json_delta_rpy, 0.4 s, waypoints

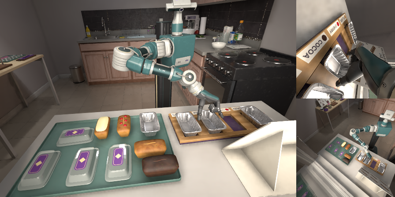R 542 -168 66, 48 -21 -85, 41 91 1, 71, tips 15 -12 123, 15 104 124, 6 44 74, -10 40 66, -22 39 60. Base. Camera 922 -718 516, -77 42 -49, 50 87 -4

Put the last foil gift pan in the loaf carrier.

{"arm": {"position": {"x": -9.6, "y": -16.1, "z": 55.0}, "thumb": {"thumb_x": 0.1, "thumb_y": -0.1, "thumb_z": 0.0}, "index": {"index_x": 0.0, "index_y": 1.1, "index_z": -0.1}, "middle": {"middle_x": 0.0, "middle_y": 0.0, "middle_z": 0.1}, "ring": {"ring_x": -0.1, "ring_y": 0.0, "ring_z": 0.1}, "little": {"little_x": 0.3, "little_y": 0.0, "little_z": 0.0}}, "base": {"forward": -0.1, "left": -0.1, "turn_left": 0.0}}
